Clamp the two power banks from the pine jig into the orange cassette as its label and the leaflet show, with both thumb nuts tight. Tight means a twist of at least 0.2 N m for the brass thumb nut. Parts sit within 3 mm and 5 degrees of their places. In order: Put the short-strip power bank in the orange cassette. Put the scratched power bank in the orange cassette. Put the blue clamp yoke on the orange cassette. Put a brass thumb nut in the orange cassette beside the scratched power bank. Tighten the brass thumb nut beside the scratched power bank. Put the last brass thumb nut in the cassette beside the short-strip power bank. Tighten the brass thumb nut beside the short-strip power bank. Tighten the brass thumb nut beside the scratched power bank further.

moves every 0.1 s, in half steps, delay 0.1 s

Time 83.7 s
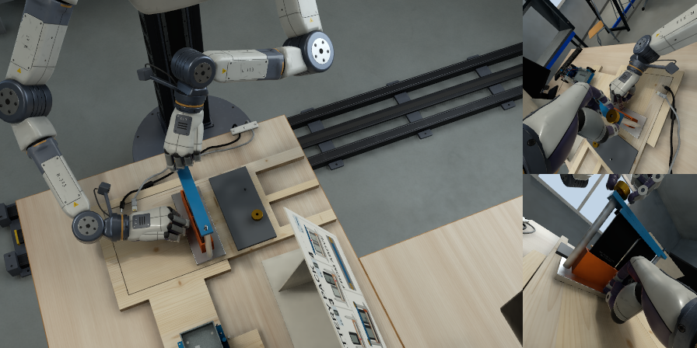C560 R464824395565575507575434509000t521544580i517549625m506544574r490540566l477539560e375772447 L464784419500600500523500597015t517473624i515431625m507456570r490458562l479459556e536768481

Ri502489496 Lt501480495i503521495
Lt496482495
Ri503487494 Lt497482494i504520494
Ri503486494 Lt497481494i504520493
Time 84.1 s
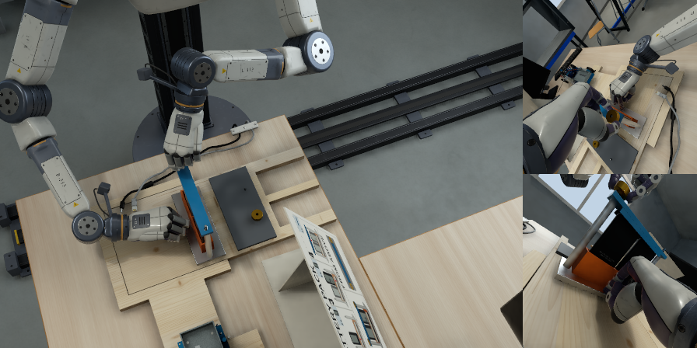C560 R464824395565575507575434509000t521544580i517549625m506544574r490540566l477539560e375772447 L464784418500600500523500597010t516469624i515434625m507456570r490458562l479459556e536768481

Lt498480494i504521493
Lt499479494i504521493
Ri503486494 Lt499478494
Lt501477495i501521493
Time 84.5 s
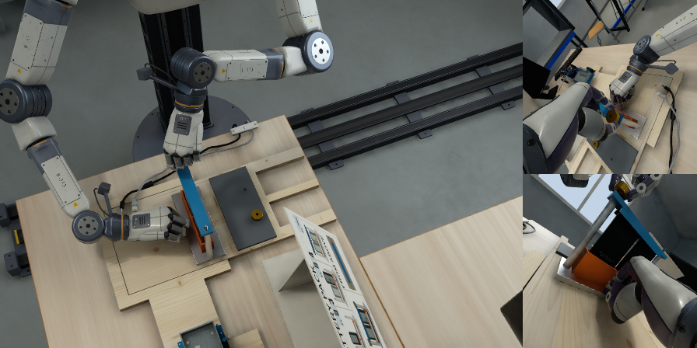C560 R464824395565575507575434509000t521544580i517548625m506544574r490540566l477539560e375772447 L463784419500600500523500597009t511469624i520434625m507456570r490458562l479459556e536768481

Ri503487494 Lt503477495i499521493
L502504496i498521493
Lt496498500i504503500
Ri503485493 Lt496502500i505500500
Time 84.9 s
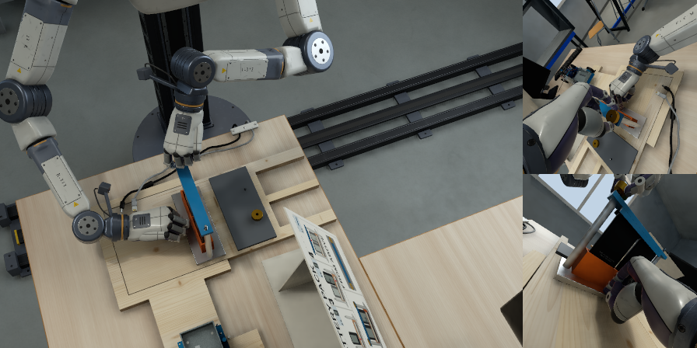C560 R464823395565575507575434509000t521544580i517548624m506544574r490540566l477539560e375772447 L464784419500600500523500597002t503464624i527438625m507456570r490458562l479459556e536768481

Lt497503500i504498499
Lt502506500i499495499
Lt509508500i491493500
Lt515508500i485493500
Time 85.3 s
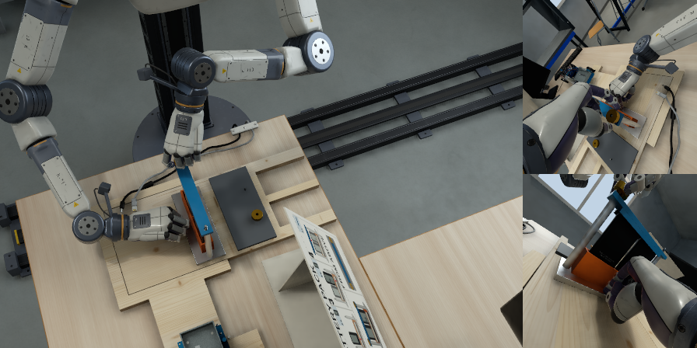C560 R464823395566575507575434509000t521544580i517548624m506544574r490540566l477539560e375772447 L464784419500600500523500597006t500467624i532436625m507456570r490458562l479459556e536768481

Lt515505500i486496500
Lt509497499i492503499
Lt504486497i499513498
Lt501479494i502520495
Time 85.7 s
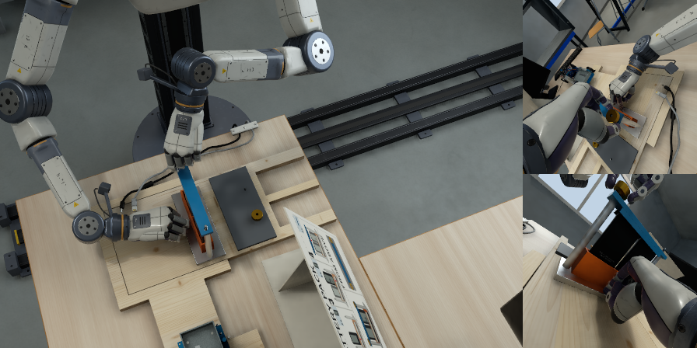C560 R464823395566575507575434509000t521544580i517548624m506544574r490540566l477539560e375772447 L464784419500600500523500597015t517473624i515430625m507456570r490458562l479459556e536768481

Lt497482495i503521495
Lt496482495i503520494
Lt497482494i504520493
Lt498480494i504521493
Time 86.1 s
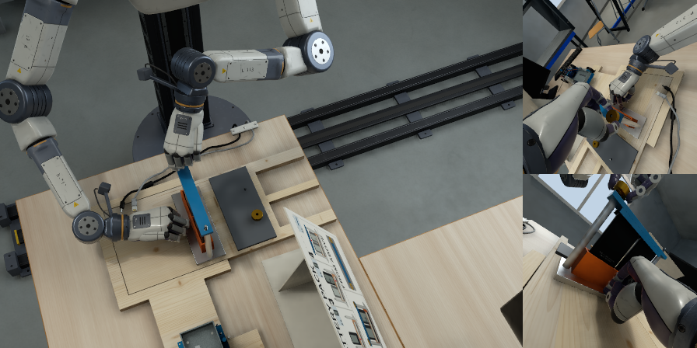C560 R464823395566575507575434509000t521544580i517548624m506544574r490540566l477539560e375772447 L464784419500600500523500597009t515469624i515434625m507456570r490458562l479459556e536768481

Lt499479494i504521493
Lt500478494i504521493
Lt501478494
Lt503478495i500522493
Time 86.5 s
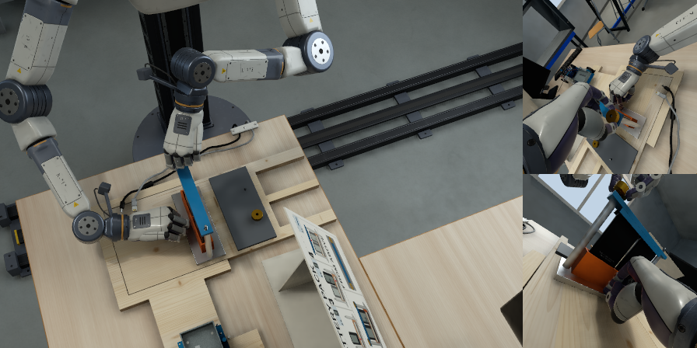C560 R464823395566575507575434509000t521544580i517548624m506544574r490540566l477539560e375772447 L464784419500600500523500597007t509468624i522435625m507456570r490458562l479459556e536768481

Lt505478495
Lt497498500i503503500
Lt496501500i503499500
Lt496503500i503498499
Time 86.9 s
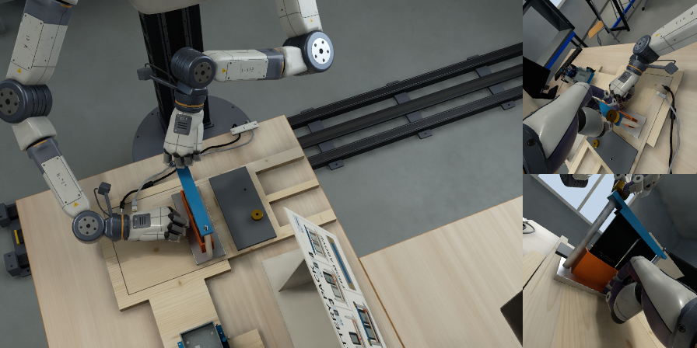C560 R464823395566575507575434509000t521544580i517548624m506544574r490540566l477539560e375772447 L464784419500600500523500597001t502463624i529439625m507456570r490458562l479459556e536768481

Lt499504500i500496499
Lt506507500i494493500
Lt514508500i488492500
Lt517506500i485495500
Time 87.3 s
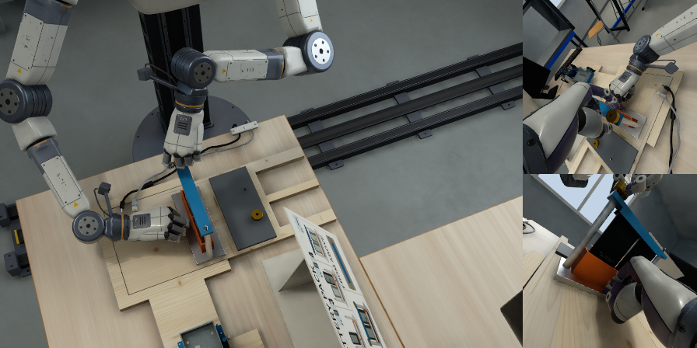C560 R464823395566575507575434509000t521544580i517548624m506544574r490540566l477539560e375772447 L464784419500600500523500597008t501468624i530434625m507456570r490458562l479459556e536768481

Lt512501500i489501500
Lt506491498i496510498
Lt501482496i501518496
Lt501480495i503521495
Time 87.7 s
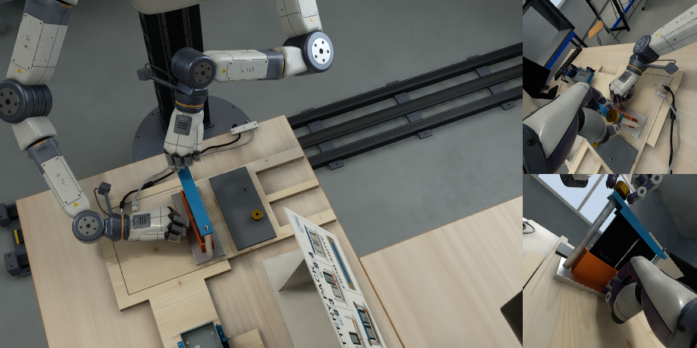C560 R464823395566575507575434509000t521544580i517548624m506544574r490540566l477539560e375772447 L464784419500600500523500597011t518470624i515432624m507456570r490458562l479459556e536768481

Lt496482495i503520495
Lt496482494i504520494
Lt496481494
Lt498480494i505521493
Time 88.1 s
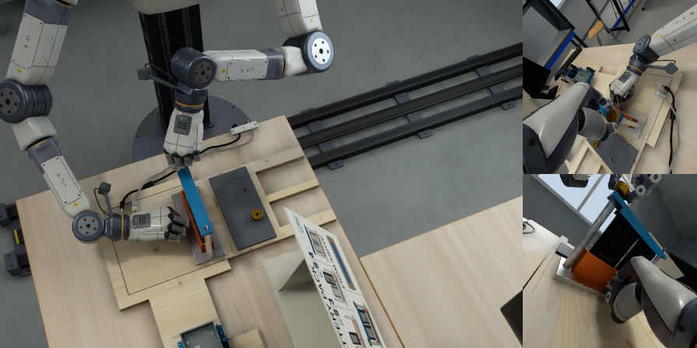C560 R464823395566575507575434509000t521544580i517548624m506544574r490540566l477539560e375772447 L464784419500600500523500597009t515469624i515433625m507456570r490458562l479459556e536768481

Lt499479494
Lt500478494i503522493
Lt502478495
Lt504478495i498521493
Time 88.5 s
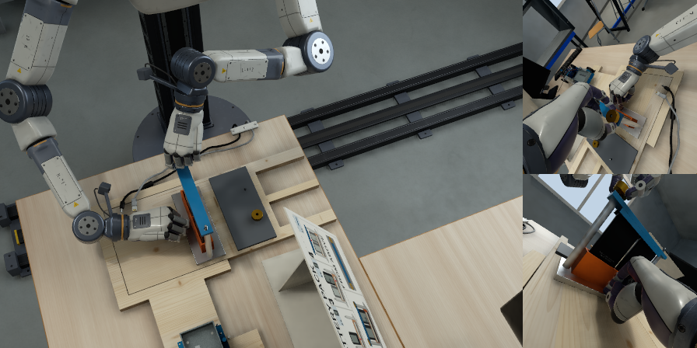C560 R464823395566575507575434509000t521544580i517548624m506544574r490540566l477539560e375772447 L464784419500600500523500597007t508467624i523435625m507456570r490458562l479459556e536768481

Li496520493
Lt497499500i504502500
Lt496502500i506499499
Lt497503500i504498499
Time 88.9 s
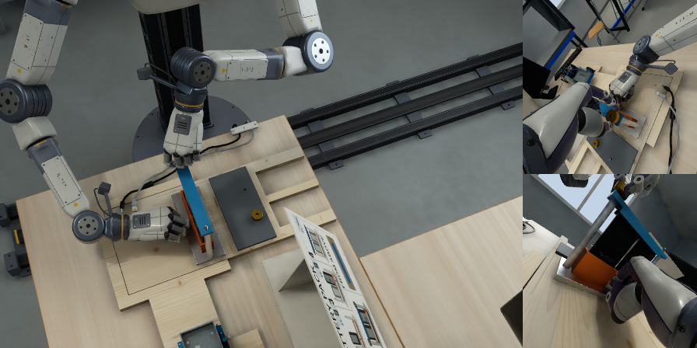C560 R464823395566575507575434509000t521544580i517548624m506544574r490540566l477539560e375772447 L464784419500600500523500597002t502464624i528438625m507456570r490458562l479459556e536768481

Lt503506500i497495500
Lt510508500i489492500
Lt516507500i485493500
Lt514503500i487497500
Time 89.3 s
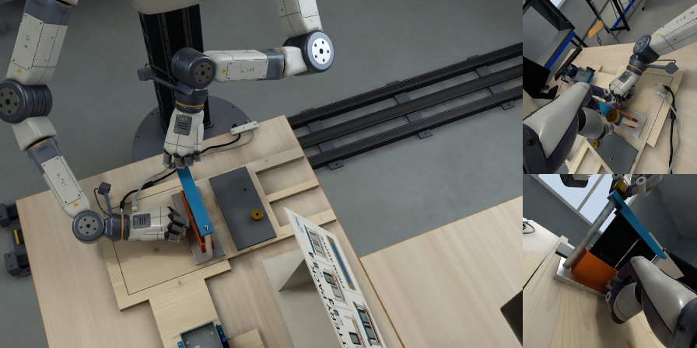C560 R464823395566575507575434509000t521544580i517548624m506544574r490540566l477539560e375772447 L464784419500600500523500597010t504469624i527433625m507456570r490458562l479459556e536768481

Lt508495499i494506499
Lt503485497i500516497
Lt501480495i503521495
Lt497482494i503520494
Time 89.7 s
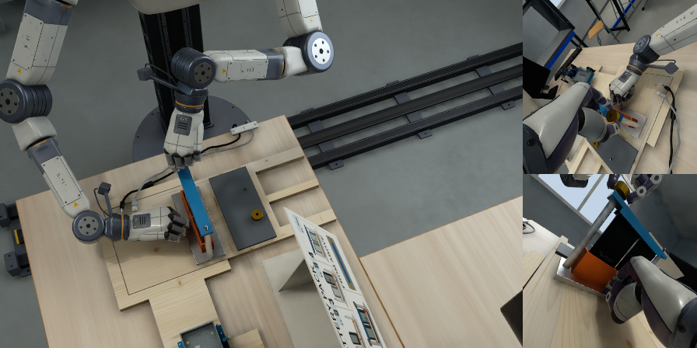C560 R464823395566575507575434509000t521544580i517548624m506544574r490540566l477539560e375772447 L464784419500600500523500597011t517470624i515432625m507456570r490458562l479459556e536768481

Lt496482494i503520494
Lt496481494i503520493
Lt498480494i504521493
Lt499479494i504521493
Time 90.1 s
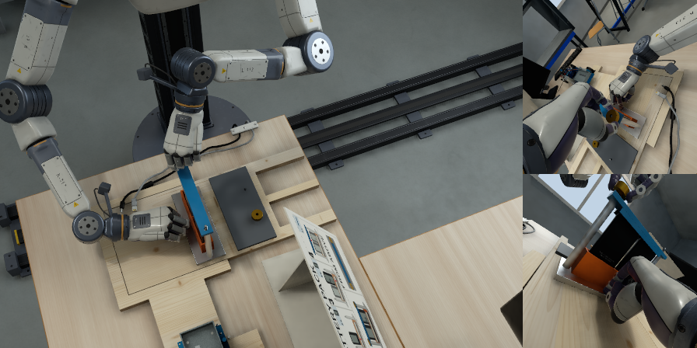C560 R464823395566575507575434509000t521544580i517548624m506544574r490540566l477539560e375772447 L463784419500600500523500597009t513469624i517433625m507456570r490458562l479459556e536768481

Lt500478494i503521493
Lt502478495i501521493
Lt504478495i499521493
Li497521493
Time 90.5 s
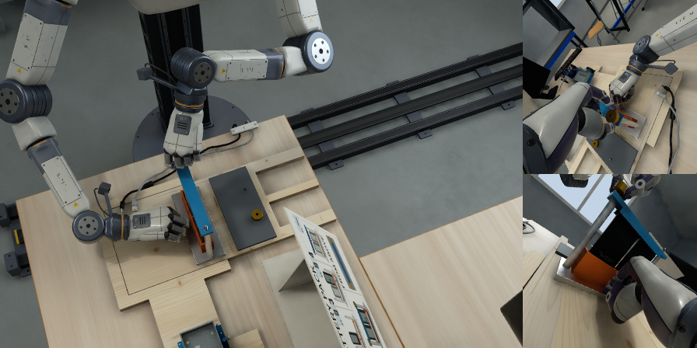C560 R464823395566575507575434509000t521544580i517548624m506544574r490540566l477539560e375772447 L463784419500600500523500597005t506466624i525436625m507456570r490458562l479459556e536768481

Lt498499500i503502500
Lt497502500i504499500
Lt496503501i503498500
Lt500505500i499496499
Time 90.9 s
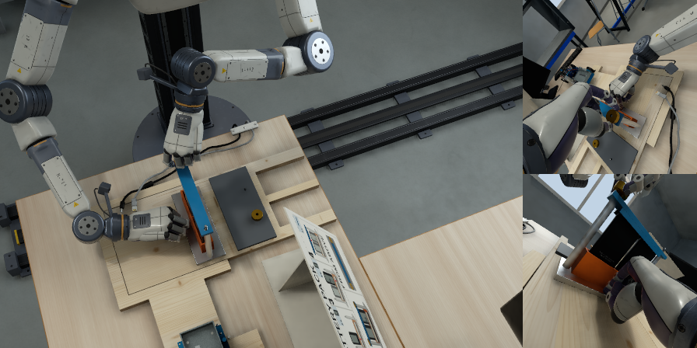C560 R464823395566575507575434509000t521544580i517548624m506544574r490540566l477539560e375772447 L464784419500600500523500597003t501464624i530438625m507456570r490458562l479459556e536768481

Lt508507500i493493500
Lt515507499i487492500
Lt516506499i486495500
Lt510499499i490502499
